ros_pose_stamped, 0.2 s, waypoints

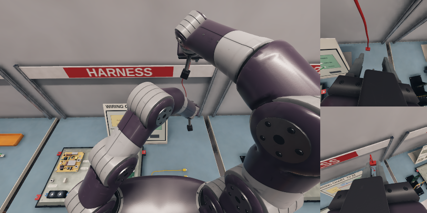R 509 -141 628, 69 -26 -68, -24 -96 14, 17. L 500 -175 309, 62 -22 -76, -26 -96 7, 56. Base. Camera 20 -3 899, 65 -1 -76, -1 -100 0
right_pose: {position: {x: 0.5094, y: -0.1408, z: 0.6282}, orientation: {x: 0.912, y: -0.083, z: 0.386, w: 0.110}}
right_gripper: {position: 0.0168}
left_pose: {position: {x: 0.5004, y: -0.1753, z: 0.3094}, orientation: {x: 0.930, y: -0.110, z: 0.341, w: 0.078}}
left_gripper: {position: 0.0557}
base: {forward: 0.0000, left: 0.0000, turn_left: 0.000}

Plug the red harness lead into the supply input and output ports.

right_pose: {position: {x: 0.5099, y: -0.1399, z: 0.6273}, orientation: {x: 0.912, y: -0.082, z: 0.386, w: 0.110}}
right_gripper: {position: 0.0000}
left_pose: {position: {x: 0.5119, y: -0.1791, z: 0.2950}, orientation: {x: 0.936, y: -0.105, z: 0.328, w: 0.078}}
base: {forward: 0.0007, left: -0.0001, turn_left: -0.001}
